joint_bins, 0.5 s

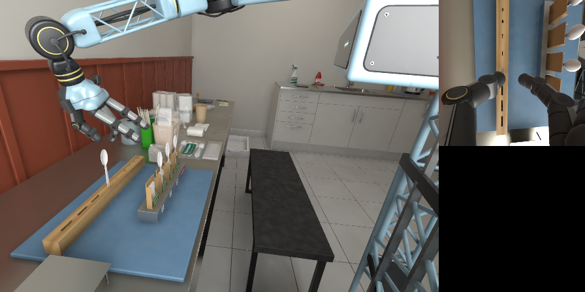R joints 29 87 68 91 84 -88 46, 758 42 230, -3 -36 -93, -96 -26 12, 20, tips 0 -23 176, 30 124 157, 0 21 178, -30 124 157. Torso joints 789. Base. Camera 200 513 482, 34 -86 -37, -92 -39 7

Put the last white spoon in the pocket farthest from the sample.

121 141 119 113 119 137 126 35 128 128 128 128 128 128 128 128 128 128 128 128 127 128 128 128
